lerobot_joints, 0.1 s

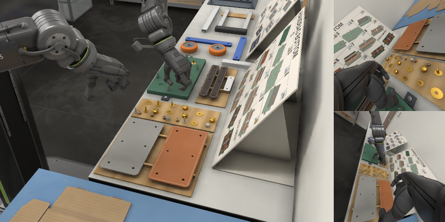R joints 122 69 -112 118 109 -55 -9, 457 -207 206, 0 0 -100, 58 82 0, 39, tips 12 4 96, 13 75 97, 5 37 62, -8 34 55, -18 33 50. L joints 92 42 -108 114 50 -53 65, 514 83 48, -1 -2 -100, -92 40 0, 14, tips 14 -21 91, 14 -58 91, 5 -37 62, -8 -33 55, -18 -33 50. Torso joints 648. Base. Camera 794 -787 663, -27 75 -61, 95 32 -2
{"right_j1.pos": 121.6, "right_j2.pos": 69.3, "right_j3.pos": -112.2, "right_j4.pos": 118.4, "right_j5.pos": 108.7, "right_j6.pos": -54.8, "right_j7.pos": -9.4, "right_grip.pos": 48, "right_thumb_x.pos": 12.4, "right_thumb_y.pos": 4.3, "right_thumb_z.pos": 96.2, "right_index_x.pos": 12.7, "right_index_y.pos": 74.8, "right_index_z.pos": 97.0, "right_middle_x.pos": 5.3, "right_middle_y.pos": 36.8, "right_middle_z.pos": 62.5, "right_ring_x.pos": -8.4, "right_ring_y.pos": 33.5, "right_ring_z.pos": 55.2, "right_little_x.pos": -18.2, "right_little_y.pos": 32.8, "right_little_z.pos": 49.8, "left_j1.pos": 91.8, "left_j2.pos": 41.8, "left_j3.pos": -107.8, "left_j4.pos": 113.7, "left_j5.pos": 50.2, "left_j6.pos": -52.6, "left_j7.pos": 65.5, "left_grip.pos": 17, "left_thumb_x.pos": 14.3, "left_thumb_y.pos": -20.9, "left_thumb_z.pos": 90.6, "left_index_x.pos": 14.5, "left_index_y.pos": -57.9, "left_index_z.pos": 91.4, "left_middle_x.pos": 5.4, "left_middle_y.pos": -36.8, "left_middle_z.pos": 62.4, "left_ring_x.pos": -7.9, "left_ring_y.pos": -33.4, "left_ring_z.pos": 55.3, "left_little_x.pos": -17.9, "left_little_y.pos": -33.0, "left_little_z.pos": 50.1, "t1.pos": 648.0, "forward.pos": 0.0, "left.pos": 0.0, "turn_left.pos": 0.0}

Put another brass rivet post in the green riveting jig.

{"right_j1.pos": 121.6, "right_j2.pos": 69.3, "right_j3.pos": -112.2, "right_j4.pos": 118.5, "right_j5.pos": 108.7, "right_j6.pos": -54.7, "right_j7.pos": -9.4, "right_grip.pos": 48, "right_thumb_x.pos": 12.1, "right_thumb_y.pos": 4.3, "right_thumb_z.pos": 96.4, "right_index_x.pos": 12.5, "right_index_y.pos": 74.5, "right_index_z.pos": 97.3, "right_middle_x.pos": 5.3, "right_middle_y.pos": 36.8, "right_middle_z.pos": 62.6, "right_ring_x.pos": -8.4, "right_ring_y.pos": 33.7, "right_ring_z.pos": 55.0, "right_little_x.pos": -18.0, "right_little_y.pos": 33.0, "right_little_z.pos": 49.5, "left_j1.pos": 89.6, "left_j2.pos": 36.5, "left_j3.pos": -107.8, "left_j4.pos": 110.3, "left_j5.pos": 49.4, "left_j6.pos": -50.3, "left_j7.pos": 62.9, "left_grip.pos": 18, "left_thumb_x.pos": 13.8, "left_thumb_y.pos": -20.5, "left_thumb_z.pos": 90.5, "left_index_x.pos": 14.5, "left_index_y.pos": -58.0, "left_index_z.pos": 91.4, "left_middle_x.pos": 5.4, "left_middle_y.pos": -37.1, "left_middle_z.pos": 61.9, "left_ring_x.pos": -7.9, "left_ring_y.pos": -33.3, "left_ring_z.pos": 55.3, "left_little_x.pos": -17.8, "left_little_y.pos": -33.1, "left_little_z.pos": 50.1, "t1.pos": 648.0, "forward.pos": 0.0, "left.pos": 0.0, "turn_left.pos": 0.0}
